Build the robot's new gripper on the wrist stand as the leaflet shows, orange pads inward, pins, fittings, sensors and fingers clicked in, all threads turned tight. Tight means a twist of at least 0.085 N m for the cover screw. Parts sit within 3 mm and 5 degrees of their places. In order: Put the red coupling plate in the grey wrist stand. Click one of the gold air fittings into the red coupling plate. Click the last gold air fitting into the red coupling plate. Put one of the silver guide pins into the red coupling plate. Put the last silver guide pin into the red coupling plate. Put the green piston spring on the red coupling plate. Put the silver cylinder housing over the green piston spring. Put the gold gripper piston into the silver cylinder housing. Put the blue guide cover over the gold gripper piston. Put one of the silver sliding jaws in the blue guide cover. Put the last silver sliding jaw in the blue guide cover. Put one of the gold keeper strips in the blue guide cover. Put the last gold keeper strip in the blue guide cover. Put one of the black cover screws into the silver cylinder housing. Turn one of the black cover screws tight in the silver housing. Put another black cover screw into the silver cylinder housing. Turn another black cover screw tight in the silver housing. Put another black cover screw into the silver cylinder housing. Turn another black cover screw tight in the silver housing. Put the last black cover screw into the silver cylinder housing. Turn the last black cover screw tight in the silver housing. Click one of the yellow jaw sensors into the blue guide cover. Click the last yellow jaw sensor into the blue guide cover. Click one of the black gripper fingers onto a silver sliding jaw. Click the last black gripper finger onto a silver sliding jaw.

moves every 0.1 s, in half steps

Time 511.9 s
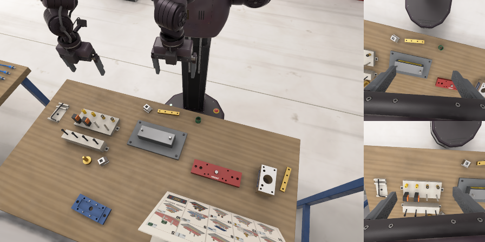C560 R406655394500600500598500482110e390564464 L492639374500600500598500482110e559536408

R503498503 L504498501
R503494503 L503494503
R502480501e500480496 L501480503e496484499
R502462501e500464496 L502464501e497466497
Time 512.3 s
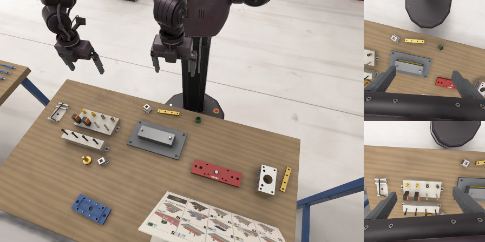C560 R406652394500600500598500482110e390563464 L492635374500600500598500482110e559534408

R503452503e501456496 L504454501e498458499
R503450503e503456499 L505452504e499460502
R503454503e501458496 L503454503e497460501
R504460501e500460496 L502460501e495462496
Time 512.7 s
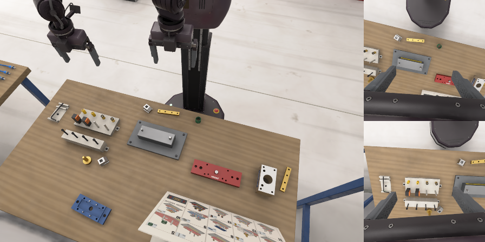C560 R407641394500600500598500482110e390553465 L492625375500600500598500482110e560525409

R502464501e500460496 L502464501e495462496
R502470501e498464493 L502470501e494464493
R503484503e497478492 Le494478493
hold
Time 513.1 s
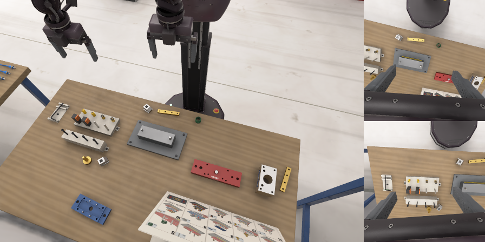C560 R407637394500600500598500482110e390546464 L492621374500600500598500482110e559517408

hold
L503496503
hold
L504498501
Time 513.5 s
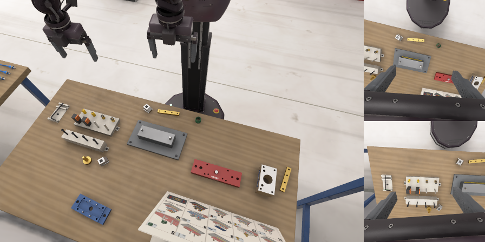C560 R406637394500600500598500482110e390546464 L492621374500600500598500482110e559518408

L510498491500492500500
L518500477500484500491
L528516457500472500500e509514467
L539534440499462502484e513528445
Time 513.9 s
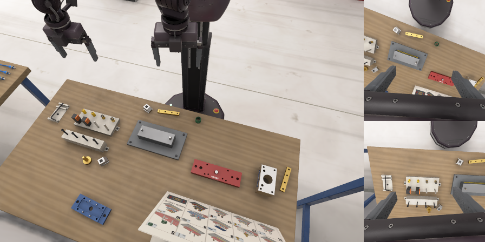C560 R406637394500600500598500482110e390546464 L496623367500600500600500498110e561519405

L544548431499458502500e509532443
L545554430500454500477e502534447
L542556431498454499500e502538447
L541558434498456499495e511552438
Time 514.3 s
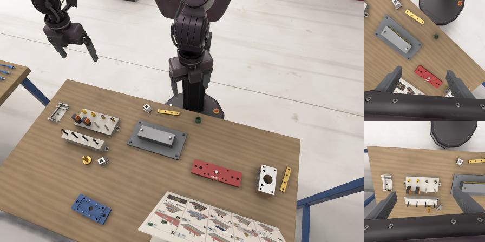C560 R407637394500600500598500482110e390546464 L506636351500600500595500533082e563527393

L542562437498458499500e524566428
L542564437498460499500e528578427
L540566436498460499500e528584434
L539568438499460502500e525588443
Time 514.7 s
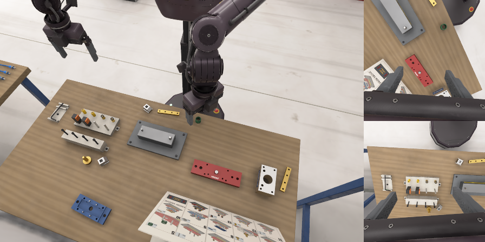C560 R407637394500600500598500482110e390546464 L514651336500600500579500561082e569543377

L538570442499462502500e518584453
L536572446498464499500e509580461
L534574447498464499500e498576467
L531576448498466499500e496578473
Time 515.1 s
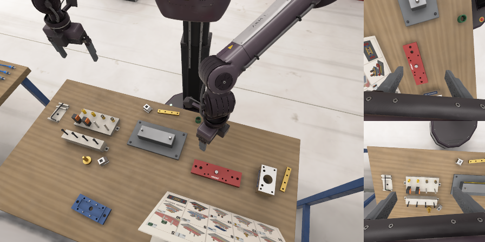C560 R407637394500600500598500482110e390546465 L522667324500600500559499581082e573561369

L532580450498468499500e492578477
L529582453497470501500
L525584458497474501500e482578486
L523586464499476502500e478584489
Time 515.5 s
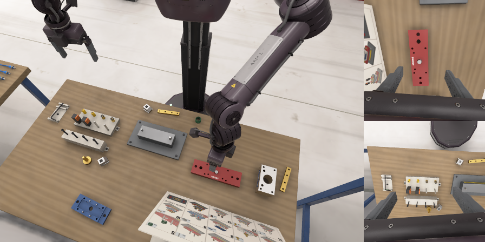C560 R407637394500600500598500482110e390547465 L527684314501600500542500591082e570577364

L519588473500482500500
L512584481498486499500
L506566490
L503546497497498501500
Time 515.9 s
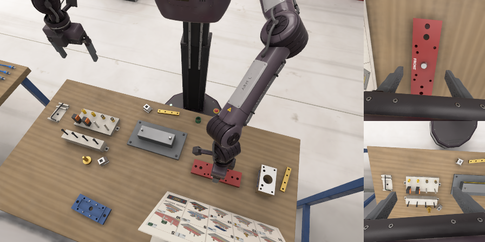C560 R406637394500600500598500482110e390547465 L530704309501600500531499595082e564592364

L502522501
L501506503
hold
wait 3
L503496503
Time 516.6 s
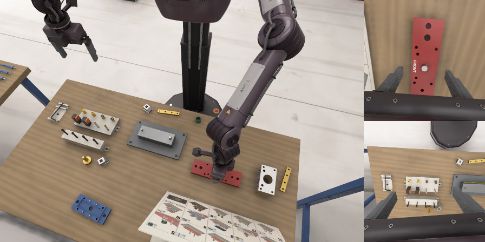C560 R406637394500600500598500482110e390547465 L530706309501600500531500595082e563595364

L504496506
hold
L503498503
hold
hold
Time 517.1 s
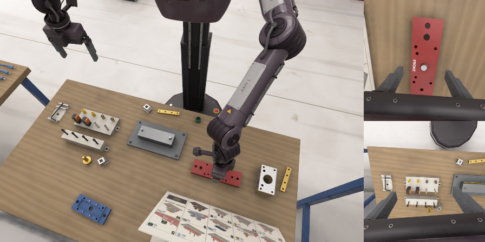C560 R407637394500600500598500482110e390547465 L530705309501600500531500595082e564594364

L499510502
L499522502
L501532503501500503500
L501536503
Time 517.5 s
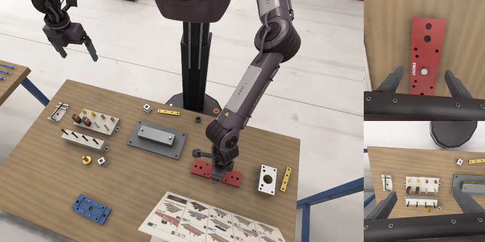C560 R406637394500600500598500482110e390547465 L530710309500600500531500595082e561598365

L501530503
L503518503
L503508503
hold
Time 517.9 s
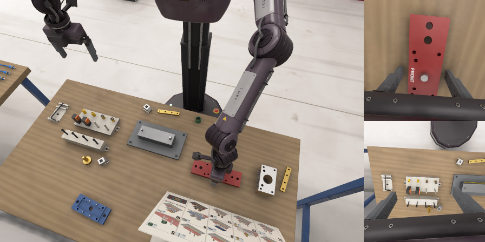C560 R406637394500600500598500482110e390547465 L530715309500600500531500595082e559602366

hold
L503498503500500500460
L503498503500500500460
L503498503500500500460
L503498503500500500460
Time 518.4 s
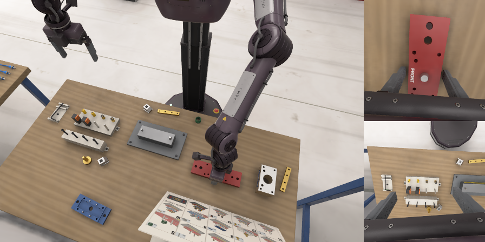C560 R407637394500600500598500482110e390547465 L530715309500600500531500595065e559602366

L503498503500500500460
L503498503498500499490
L503498503498500499490
L503498503500500500490
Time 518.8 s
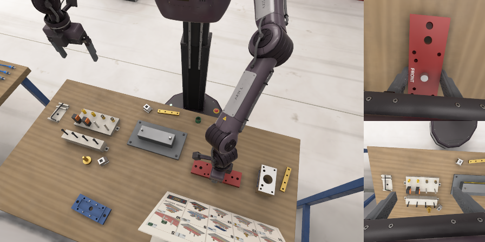C560 R407637394500600500598500482110e390547465 L530715309500600500531500595058e559602366

hold
hold
hold
hold
L498480506500494500500
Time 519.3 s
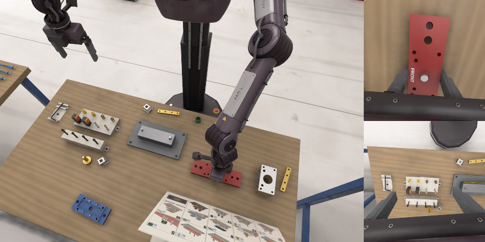C560 R407637394500600500598500482110e390547465 L530715309500600500531500595058e559602366

L492460510500486500500
L480448514498466499500
L469448524500448500500
L460456531499440502500
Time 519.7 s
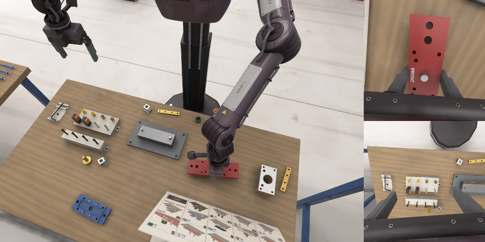C560 R407637394500600500598500482110e390547465 L525706312500600500506500600058e563597364

L460464531500438500500
L460472531500438500500
L458474531500438500500
L458476531500436500500
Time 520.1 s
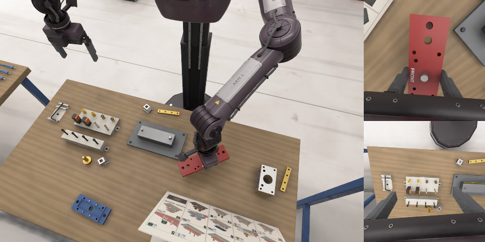C560 R406637394500600500598500482110e390547465 L516700318501600500459500591058e563596364

L458478531499436502500
L460480531499438502500
L460480531500436500500
L458482531500436500500
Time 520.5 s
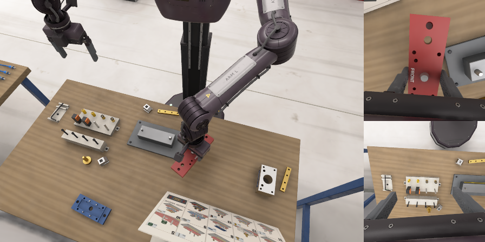C560 R407637394500600500598500482110e390547465 L506696324500600500420501560058e561598365

L458484531500438500500
L460484531502438501500
L460484530499436502500
L458484531499436502500
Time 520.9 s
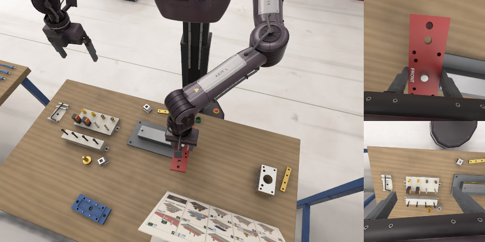C560 R406637394500600500598500482110e390547465 L496694330500600500401500515058e557601366

L460486531500436500500e463504507
L460486531500436500500e457494505
L460488531500438500500e459488505
L459488529500438500500e458486507
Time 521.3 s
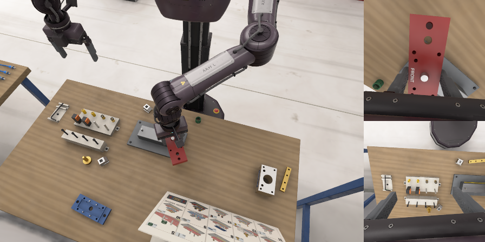C560 R406637394500600500598500482110e390546465 L486692337500600500406500466058e550601367

L459488529500436500500e458492509
L460492530500436500500e457494511
L460492531499438502500e461496511
L460494530499438502500e458508514
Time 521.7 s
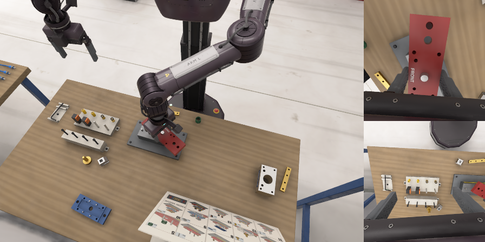C560 R406637394500600500598500482110e390546464 L476691343500600500434500425058e542599369

L463498528500440500500e459514518
L471504525500452500500e463514518
L480508518500466500500e468512515
L491514512500482500500
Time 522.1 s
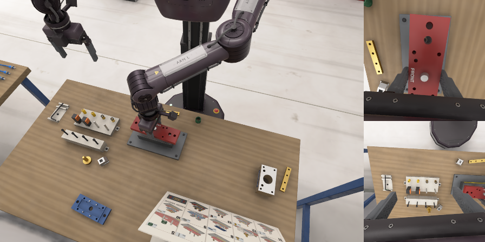C560 R406637394500600500598500482110e390546464 L469693348500600500466500406058e535603372

L500516504
L504508501
L504498501499500502500
hold
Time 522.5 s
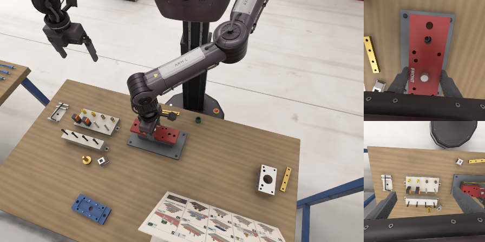C560 R407637394500600500598500482110e390546464 L468696348500600500468500405058e534604373

hold
L502502505
L502508505
L503510503
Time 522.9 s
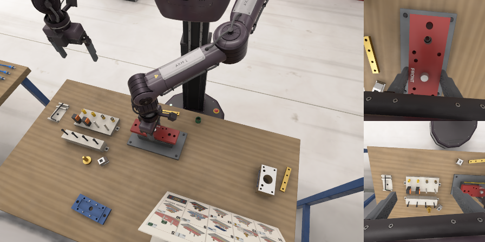C560 R406637394500600500598500482110e390546464 L468697348500600500468500405058e534605373

L504506501500498500500
L503504503
L503502503
L503500503
